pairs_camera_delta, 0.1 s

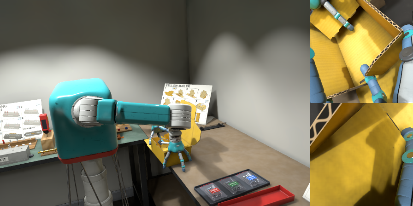R 116 309 1248, 10 96 26, 93 -18 31, 126, tips 0 -72 123, 80 0 119, 0 73 123, -73 0 123. L 48 223 1435, 32 76 -56, -94 16 -31, 126, tips 0 80 120, 99 0 106, 0 -88 114, -7 0 123. Base. Camera 1461, -8 -96 -26

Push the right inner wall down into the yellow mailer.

R: position x=+3 y=+18 z=-4 rotation rx=-4.3 ry=+0.8 rz=-0.4 thumb thumb_x=+0 thumb_y=+0 thumb_z=+0 index index_x=-48 index_y=+0 index_z=+11 middle middle_x=+0 middle_y=-2 middle_z=+1 ring ring_x=+0 ring_y=+0 ring_z=+0 | L: position x=+2 y=+3 z=-3 rotation rx=+0.1 ry=-0.3 rz=+0.0 thumb thumb_x=+0 thumb_y=-16 thumb_z=+7 index index_x=+0 index_y=+0 index_z=+0 middle middle_x=+0 middle_y=+18 middle_z=+9 ring ring_x=+0 ring_y=+0 ring_z=+0 | base forward=+0 left=+0 turn_left=+0.0
